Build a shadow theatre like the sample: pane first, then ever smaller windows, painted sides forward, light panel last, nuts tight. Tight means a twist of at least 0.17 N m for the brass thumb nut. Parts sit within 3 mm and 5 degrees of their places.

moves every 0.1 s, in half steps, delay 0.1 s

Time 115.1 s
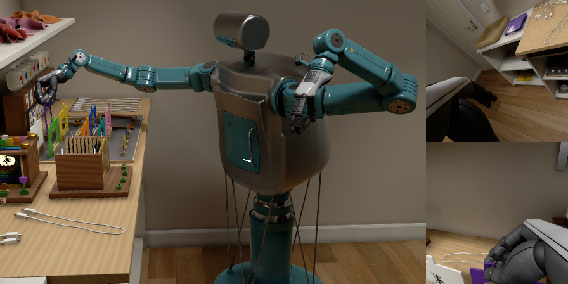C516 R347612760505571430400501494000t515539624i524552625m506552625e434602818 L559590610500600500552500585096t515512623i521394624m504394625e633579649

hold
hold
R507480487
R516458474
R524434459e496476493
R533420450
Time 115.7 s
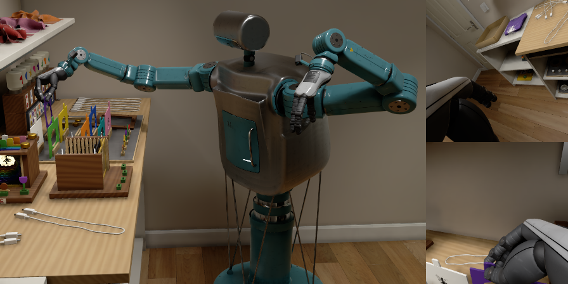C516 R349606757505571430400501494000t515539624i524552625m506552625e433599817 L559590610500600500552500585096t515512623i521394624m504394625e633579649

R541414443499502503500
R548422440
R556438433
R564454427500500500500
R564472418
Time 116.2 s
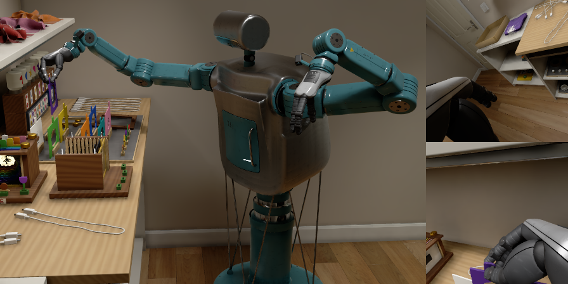C516 R361586740503571430400499495000t515539624i524552625m506552625e430594813 L559590610500600500552500585096t515512623i521394624m504394625e633579649

R562484410500502500500
R557494405e487492462
R556496404501500502500
R554494405499500503500
R554494405
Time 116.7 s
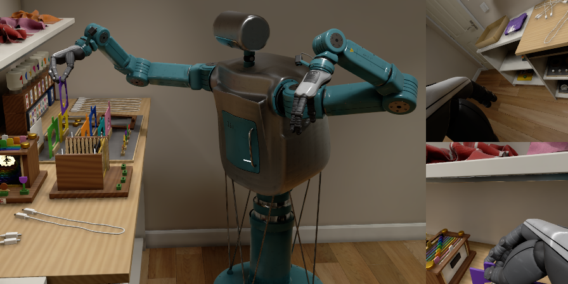C516 R376583715501571430400498497000t515539624i524552625m506552625e427593801 L559590610500600500552500585096t515512623i521394624m504394625e632579649

R554494403500502500500
R554492403501502502500
R554492403
R553492406e504478419
R553492406501502502500e509476417
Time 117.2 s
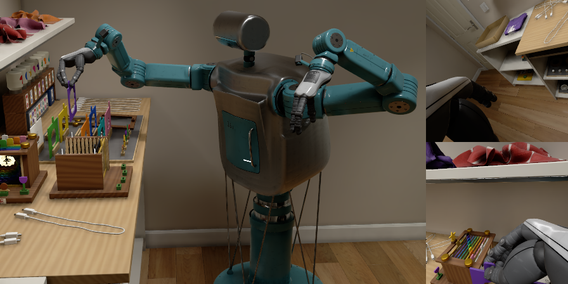C516 R390581689499571430400497498000t515539624i524552625m506552625e425589780 L559590610500600500552500585096t515512623i521394624m504394625e633579649

R554488403e514476414
R554490403e521478413
R552490404498502501500e527476417
R554492405
R553498406
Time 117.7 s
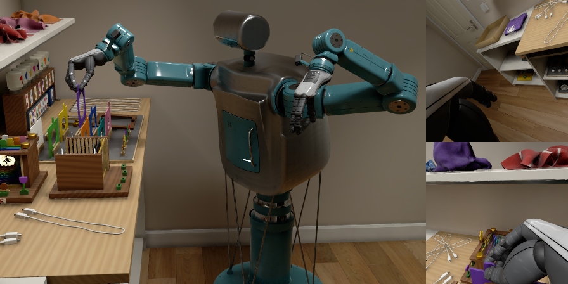C516 R403578663498571430400496500000t515539624i524552625m506552625e431583757 L559590610500600500552500585096t515512623i521394624m504394625e633579649

R545512416501500502500
R536526434
R521534462i498493497m500495497
R509534486
R502520499
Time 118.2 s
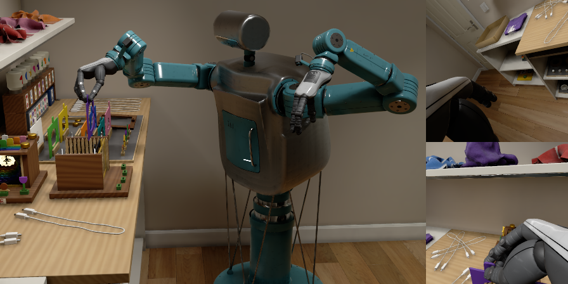C516 R412584645497572430400495500000t515539624i524551625m507553625e437584744 L559590610500600500552500585096t515512623i521394624m504394625e633579649

hold
hold
R500504500501504497500
R500508500502508495500
R502518499
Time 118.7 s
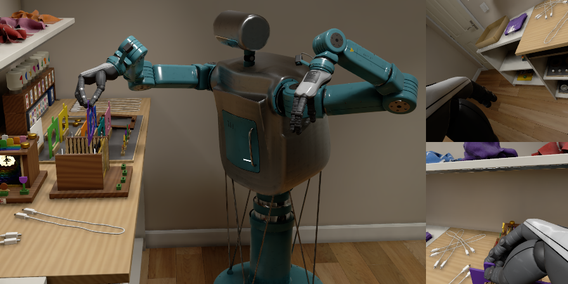C516 R412586645496572431400498503000t515539624i524551625m507553625e437585744 L559590610500600500552500585096t515512623i521394624m504394625e633579649

R502526499
R500532500e494512505
R498528501
R501516502
hold
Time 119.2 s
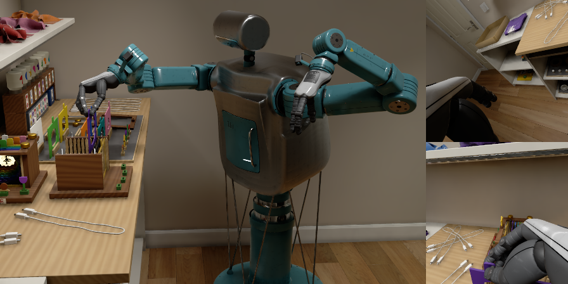C516 R412593645496572431400498503000t515539624i524551625m507553625e436588745 L559590610500600500552500585096t515512623i521394624m504394625e633579649

R500500500
hold
R500502500
R500512500
R499526498502502499500
R499544498
R500558500
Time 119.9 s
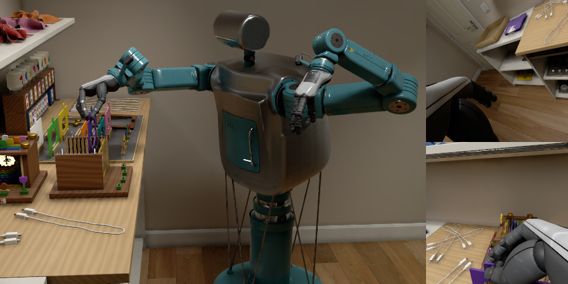C516 R412598645496573432400498504000t515539624i524551625m507553625e436591745 L559590610500600500552500585096t515512623i521394624m504394625e633579649

R500566500
R500568500
R500558500e495528512
R501546502
R501532502
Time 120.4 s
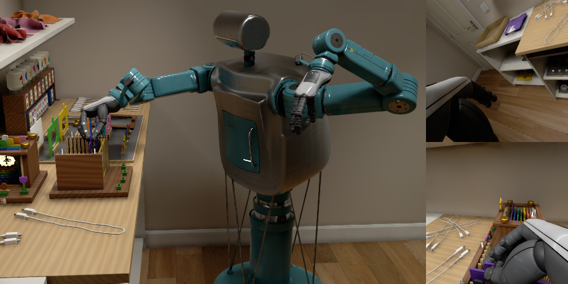C516 R412613645496573431400498504000t515539624i524551625m507553625e435600748 L559590610500600500552500585096t515512623i521394624m504394625e633579649

R500524500t501509497i498495498m499496498
Rt500503499i499498499m500499499
Rt500499500i500501500m500501500
Rm500501500
Rt500498500i500502500m500502500
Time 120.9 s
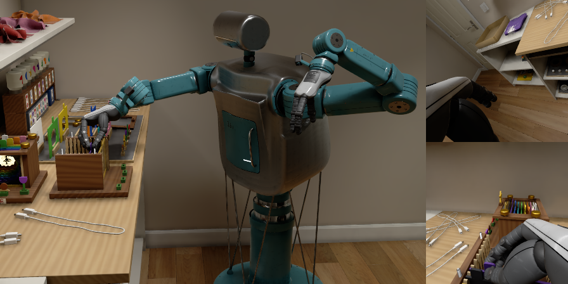C516 R412617645496573431400498504001t515538624i524553625m507554625e435602748 L559590610500600500552500585096t515512623i521394624m504394625e633579649

Rt500497500i500502500m500502500
Rt500494500i500507500m500506500
Rt500493501m500505500
Rt500492501
Rt500492501
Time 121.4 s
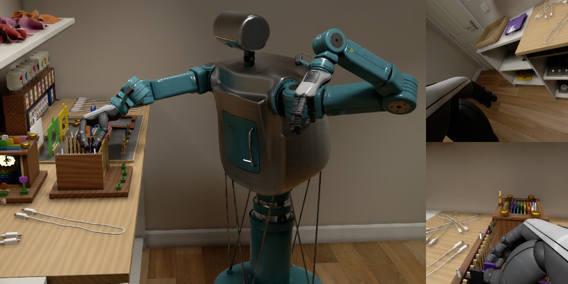C516 R412617645496573432400498504009t515536623i524559625m507560625e435602748 L559590610500600500552500585096t515512623i521394624m504394625e632579649

Rt500491501
Rt499491502
Rt499491502
hold
R504502498500498500500t499491502
Rt499491502
Rt499491502
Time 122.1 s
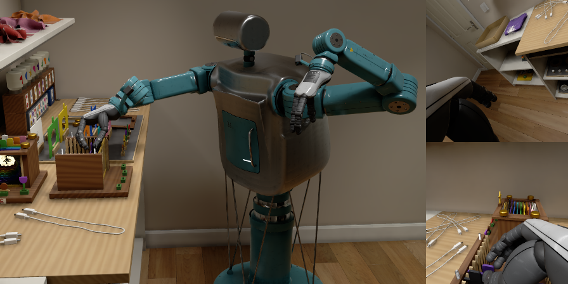C516 R412617646496573431400498504013t516533624i524560625m507560625e434602748 L559590610500600500552500585096t515512623i521394624m504394625e633579649

R505500497t499491502
R505486497t499490502
R506468499t499489502i500501500m500502500
R497452508t500501500
R493448522t500507499i500501500m500501500
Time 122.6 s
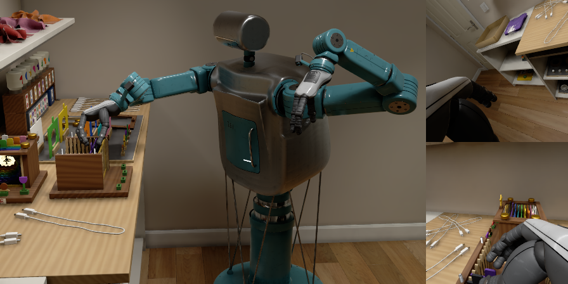C516 R412611646496573431400498503023t515523626i524561625m507562625e434599748 L560590610500600500552500585096t515512623i521394624m504394625e633579649

R485458555t501509499e475484549
R479472587500498500500e462494580
R474488608e462508601
R475500609499498498500e469514606
R475504609499496498500e476514611
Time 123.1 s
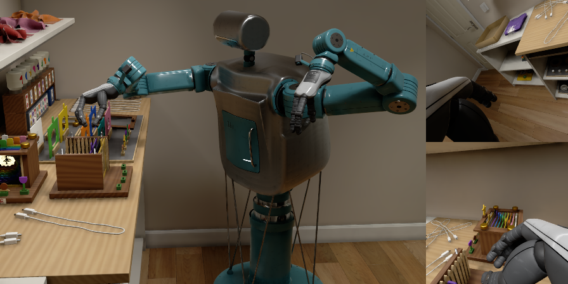C516 R407604671497572431400498502015t515532625i524561625m507562625e427598768 L559590610500600500552500585096t515512623i521394624m504394625e633579649

R475506609e485514611
R473506609e494512611
R474504608499496498500e502508614
R475504609e511502618
R473504610499496498500
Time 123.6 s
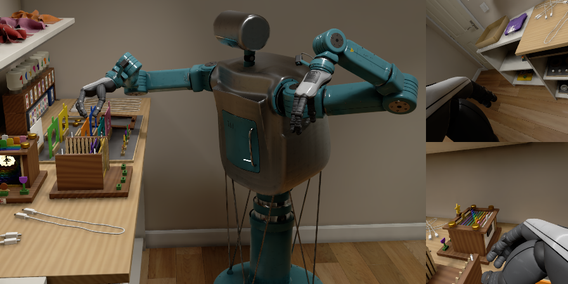C516 R402605698499571430400499500015t515532625i524561625m507562625e427601799 L559590610500600500552500585096t515512623i521394624m504394625e633579649

R474504608
R474504608502496499500
R474506608502496499500
R473506609499498498500
R473506610499498498500
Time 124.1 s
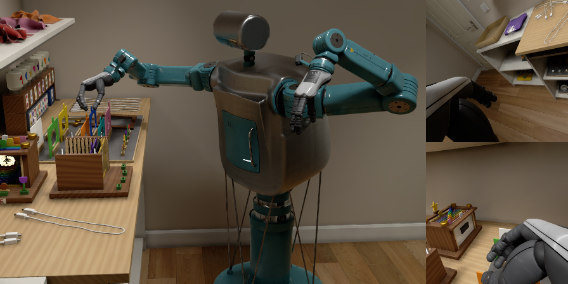C516 R395607727502571430400500497015t515532625i524561625m507562625e439598828 L559590610500600500552500585096t515512623i521394624m504394625e633579649

R475506609
R474508608500498500500
R473508606499498498500
R474508603499498498500
R479508594
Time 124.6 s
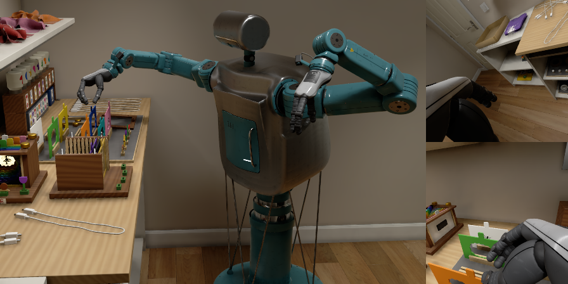C516 R389608756504571429400500495015t515532625i524561625m507562625e458588847 L559590610500600500552500585096t515512623i521394624m504394625e633579649

R484508569e536484522
R491506543
R495504521
R499502507
hold
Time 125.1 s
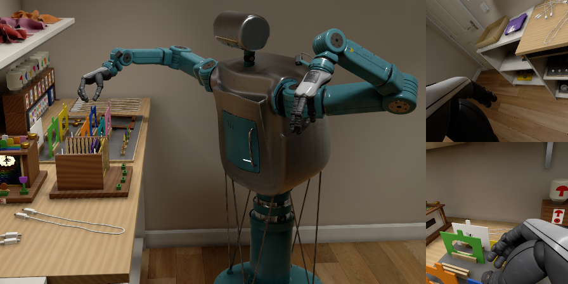C516 R387610767504571429400500495015t515532625i524561625m507562625e464586850 L559590610500600500552500585096t515512623i521394624m504394625e633579649

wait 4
R502500499
hold
hold
hold
R500520500
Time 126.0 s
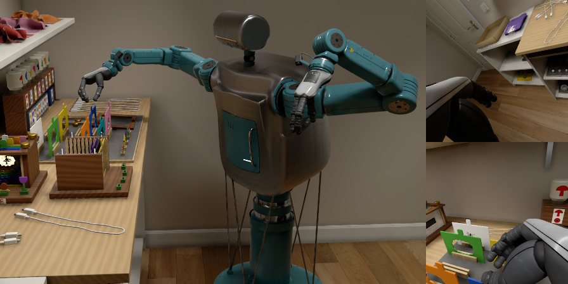C516 R388610767504571429400500495015t515532625i524561625m507562625e464586850 L559590610500600500552500585096t515512623i521394624m504394625e633579649

R500540500
R500546500
R501540502
R501524502
R500508500
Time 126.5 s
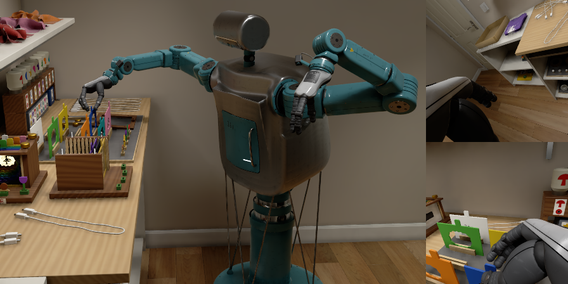C516 R388619767504571429400500495015t515532625i524561625m507562625e465585850 L559590610500600500552500585096t515512623i521394624m504394625e633579649

hold
Rt500503500i500497500m500497500
Rt500505500i500495500m500495500
Rt500505500i500495500
Rt500505500i500495500m500495500
Rt500505500i500495500m500495500
